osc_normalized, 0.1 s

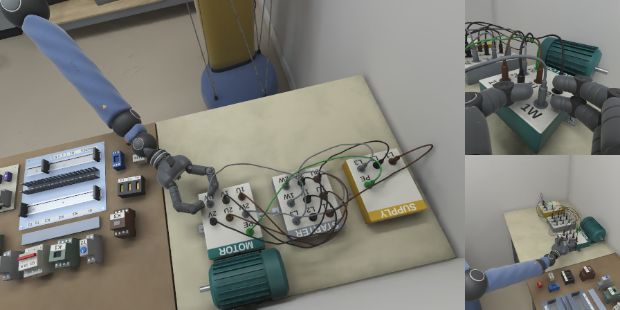R 980 -363 80, 85 52 -12, 53 -85 7, 24, tips 0 -24 159, 15 22 160, -15 22 160. Camera 1202 -289 846, -40 4 -92, 31 95 -9

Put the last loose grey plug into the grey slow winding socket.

[-0.090, -0.054, 0.035, -0.014, 0.015, -0.001, 0.71, 0.000, 0.000, 0.000, 0.000, -0.007, 0.001, 0.000, 0.000, 0.000]
